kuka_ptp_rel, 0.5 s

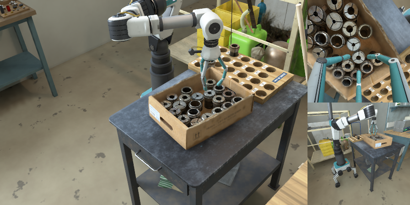R joints 123 53 -104 111 105 -89 -46, 590 -251 914, 0 1 -100, -22 98 1, 63, tips 0 -38 200, 33 19 199, -33 19 199. Torso joints 224. Base. Camera 1325 -1201 1771, -60 50 -62, 68 73 -8

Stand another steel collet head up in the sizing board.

PTP_REL {A1 -0.02, A2 0.04, A3 0.09, A4 0.05, A5 0.00, A6 -0.07, A7 0.03}
GRIP(63.5)
